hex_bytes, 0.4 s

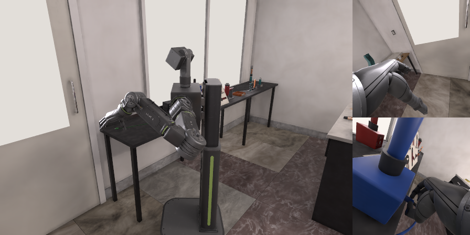R 281 709 2114, -4 96 28, 69 -17 70, 2, tips 13 29 91, 15 50 92, 5 37 53, -8 35 47, -18 35 43. L -295 392 954, -16 94 31, 99 14 7, 81, tips 13 10 103, 18 -89 104, 3 -90 105, -11 -90 102, -24 -88 86. Base. Camera 743, 0 34 94, 100 1 0

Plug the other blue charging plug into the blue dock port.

80B80D7EE82674F78DFFF800800800800800800800800800800800800800800800800800800800800800000800800800800800800800800800800800800800800800800800800
